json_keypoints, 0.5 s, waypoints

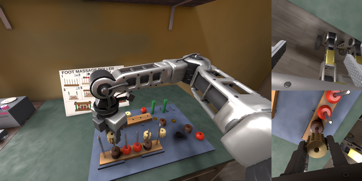R 354 -77 893, 0 0 -100, -91 -42 0, 38. L 289 281 1016, 0 0 -100, 0 -100 0, 110. Base. Camera 119 -43 1214, 76 -41 -51, -48 -88 0
{"right": {"points": [354.6, -76.8, 1012.7, 380.6, -64.6, 892.6, 328.2, -89.1, 892.7]}, "left": {"points": [289.1, 280.7, 1136.1, 289.2, 215.6, 1016.1, 289.1, 345.6, 1016.1]}, "base": [0.0, 0.0, 0.000]}

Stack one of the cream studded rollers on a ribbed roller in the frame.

{"right": {"points": [354.1, -76.8, 945.5, 376.5, -66.4, 825.4, 331.3, -87.5, 825.5]}, "left": {"points": [289.2, 280.7, 1136.0, 289.3, 215.6, 1016.1, 289.2, 345.6, 1016.0]}}
